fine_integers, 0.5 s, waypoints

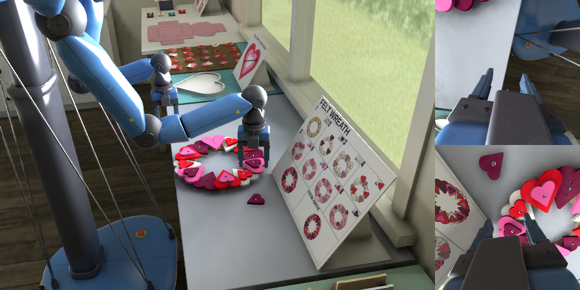R 544 -148 68, 0 0 -100, -98 18 0, 68. L 259 180 66, 0 0 -100, -99 -11 0, 61. Base. Camera 392 -1194 795, 3 85 -53, 100 -7 -4
54416,-14829,6794,-20160,24066,-21,6750,25912,18035,6607,23426,-20887,54,6052,0,0,0

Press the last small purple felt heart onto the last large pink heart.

53421,-25688,4699,-25615,18137,49,6750,25911,17994,6614,23426,-20897,30,6051,-3,5,3
